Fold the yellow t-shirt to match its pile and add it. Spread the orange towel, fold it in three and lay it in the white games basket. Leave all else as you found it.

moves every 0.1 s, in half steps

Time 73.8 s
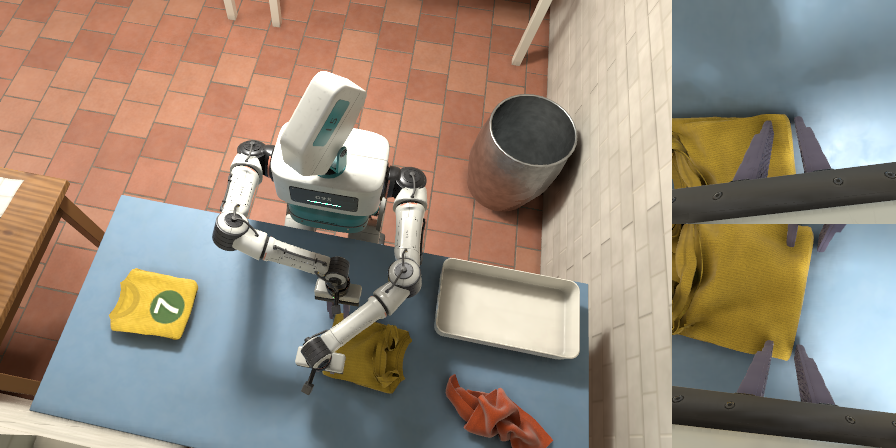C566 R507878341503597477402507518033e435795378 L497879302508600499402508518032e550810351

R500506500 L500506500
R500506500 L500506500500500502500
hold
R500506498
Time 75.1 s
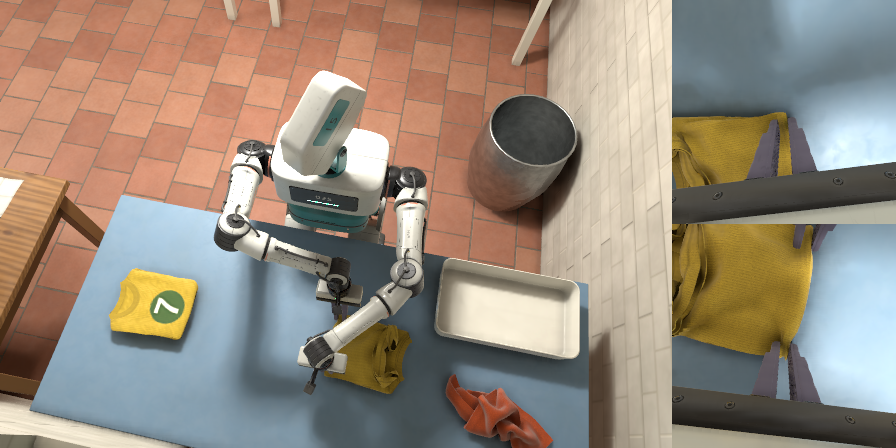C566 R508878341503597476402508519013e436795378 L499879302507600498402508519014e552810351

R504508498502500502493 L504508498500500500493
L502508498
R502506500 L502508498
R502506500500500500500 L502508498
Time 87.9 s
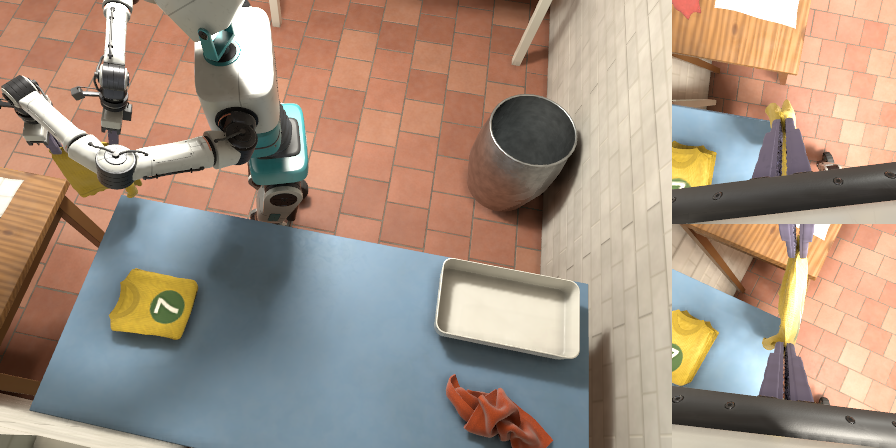C566 R339803448465593486489511599004e360736533 L300804444483599502488496599006e372751400

R502498500500500502500 B526500500
B514500500
B504500501
B501500507
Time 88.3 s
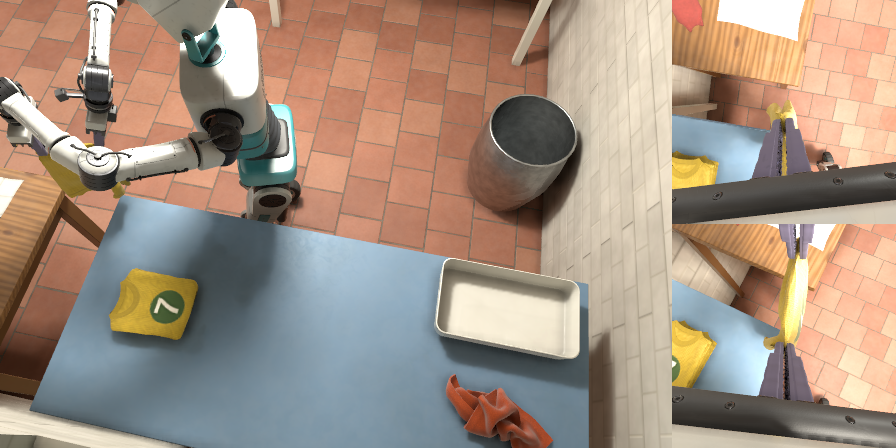C566 R332803447465592486489511599004e353735532 L293804443483599502488496599006e364751399

R504498500 B503500516
B505500525
R498502498 L498502496 B507500534
B509500542
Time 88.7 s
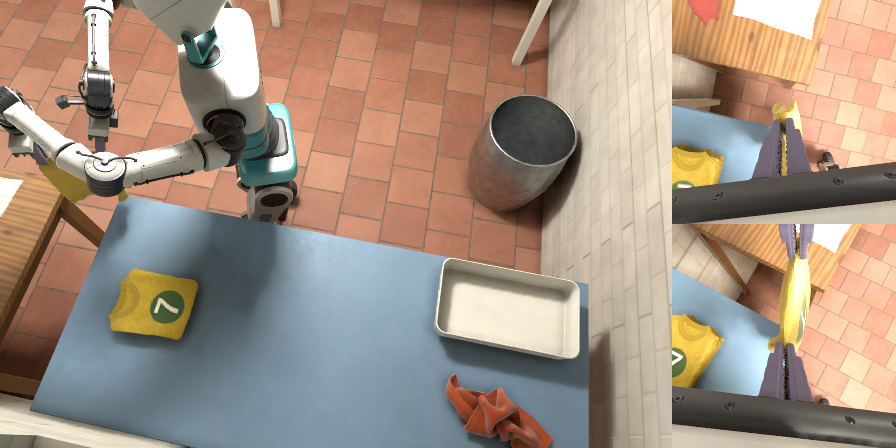C566 R334803440465592483482511598004e349735525 L295803433483598500481496598006e370751394

R502500498500498500500 B511500549
B513501556
B514501562
L500500498 B514501567
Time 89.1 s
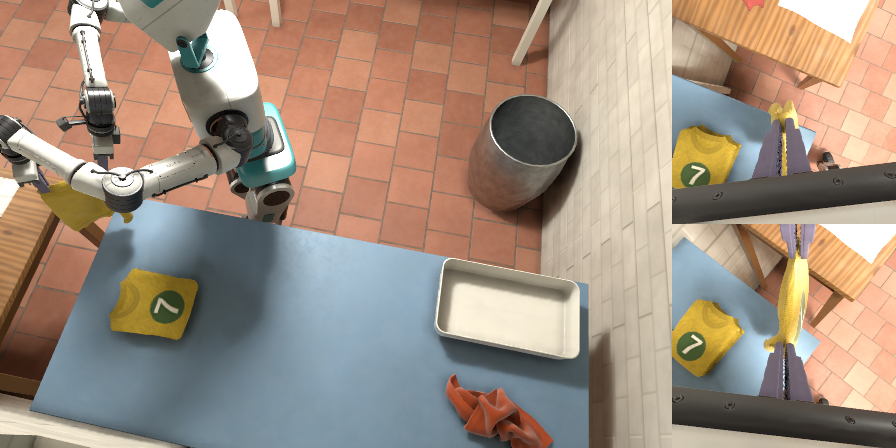C566 R340803423469592478465511593004e339736510 L302803409483598497465496593006e383751383

L502500498 B515501572
R502498500 B516501576
B516501578
B516501579
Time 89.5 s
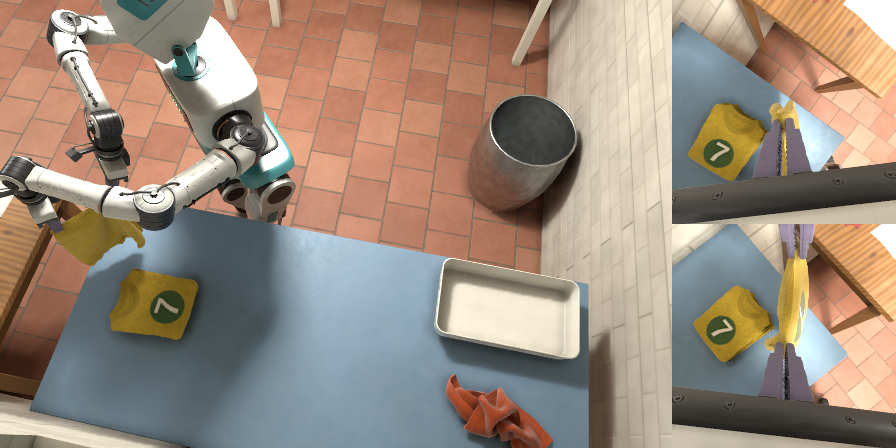C566 R350803404474592472447510584004e332735486 L316803383483598494447496585006e403751372

R502500500 B517501580
B517501580
B517501579
B516501576
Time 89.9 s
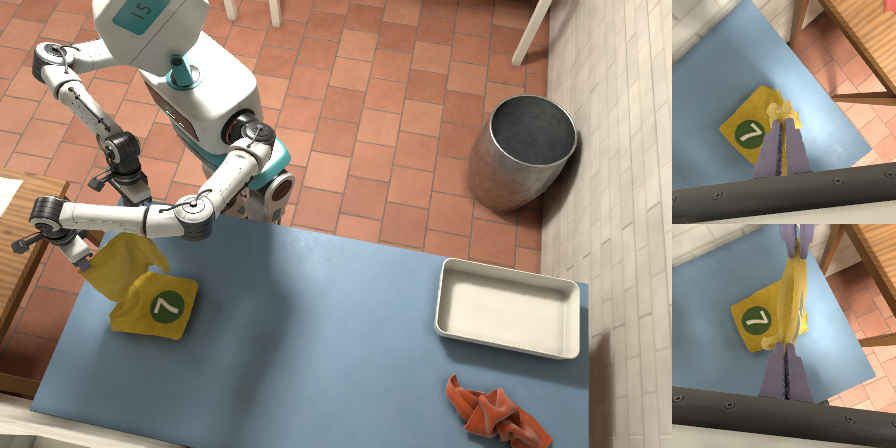C566 R368803384482592467428510569004e330736459 L340803356485598490428496569006e427751367

B515501573
B514501569
B513501564
B512501557
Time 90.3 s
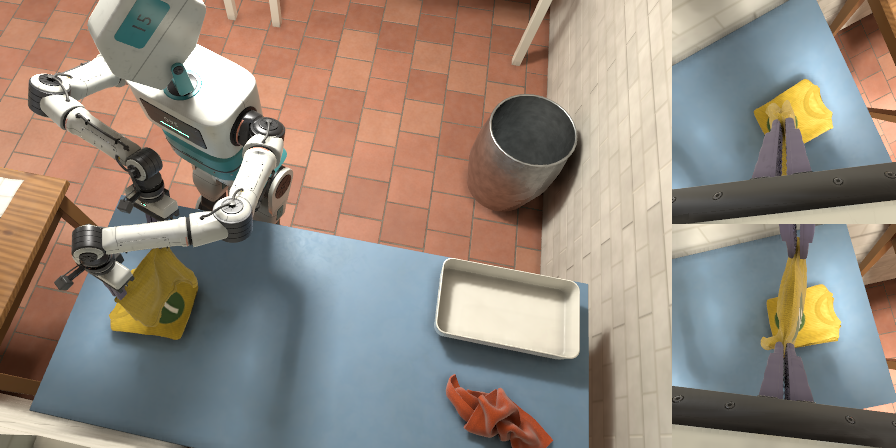C566 R390803370490592463413510549004e334736437 L370803336488598487413496549006e448751367

B511501550
B510500543
B508500536
R498498500 B505500528
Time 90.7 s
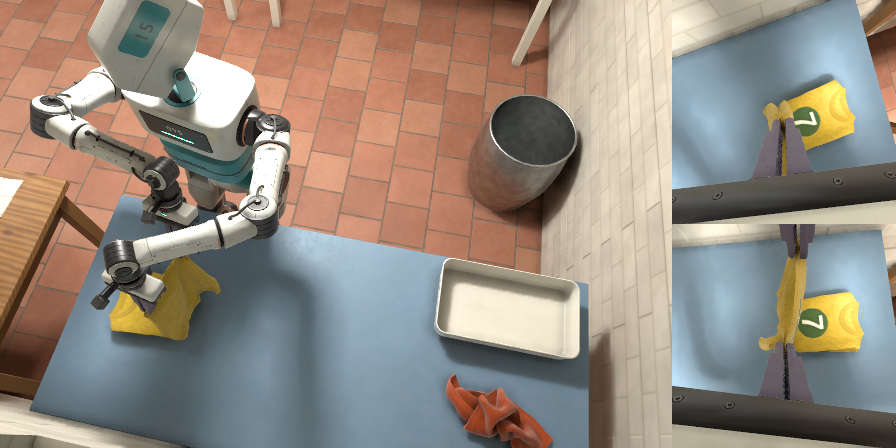C566 R403803364495592462408510537003e338736422 L388803327490598486407496537006e461751369

L498498502 B503500519
R498500502 L498498502 B502500510
L496500500
R498500500
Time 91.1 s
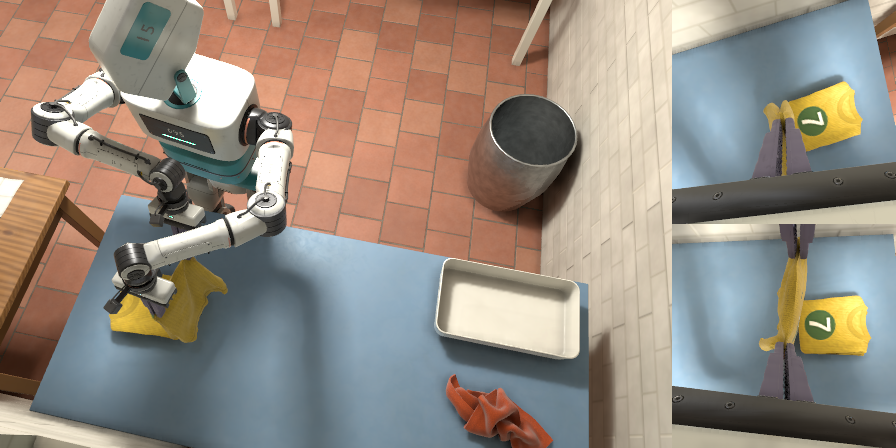C566 R407803363497592462406511533003e340736419 L393803326491598485406496533006e464751370

L500500500
hold
hold
hold
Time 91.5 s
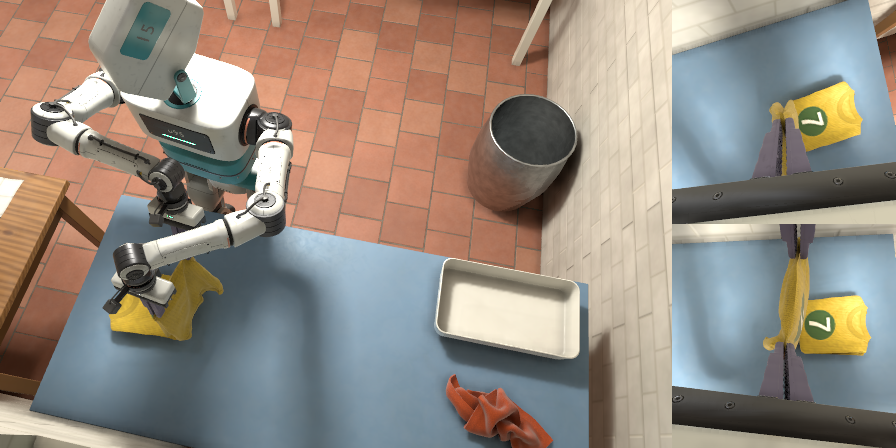C566 R406803363497592462406511533003e340736419 L393803326491598485406496534006e464751370

hold
hold
hold
hold
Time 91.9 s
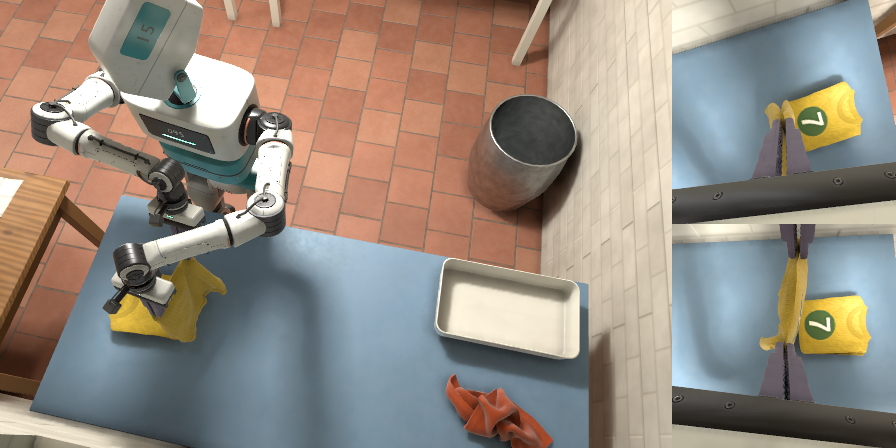C566 R406803363497592462406511533003e340736419 L393803326491598485406496534006e464751370

hold
hold
hold
hold
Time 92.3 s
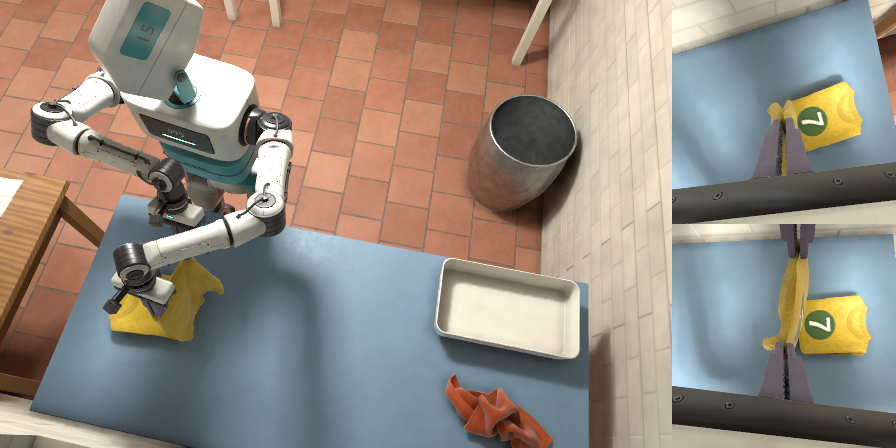C566 R406803363497592462406511533003e340736419 L393803326491598485406496533006e464751370

hold
hold
hold
hold
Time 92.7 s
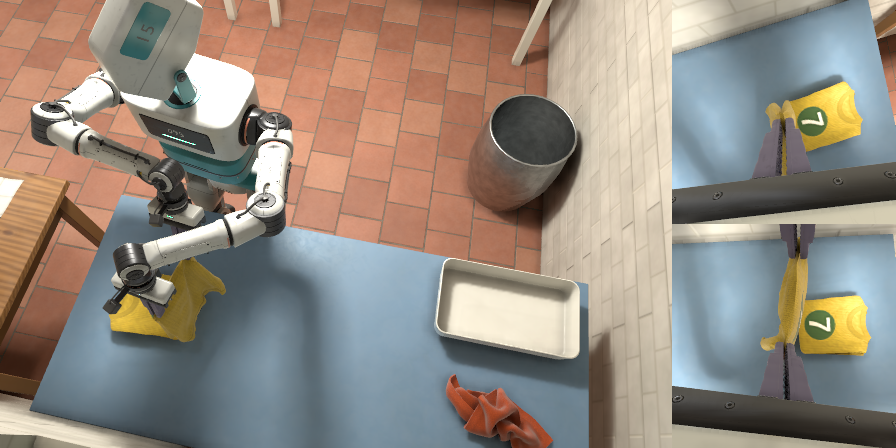C566 R406803363497592462406511533003e340736419 L393803326491598485406496533006e464751370

R492500501 L494500501
R484500503500498500500 L484500503500498502500
R467498505500496502500 L470500503497496506500
R455498508500496502500 L455498504497494506500
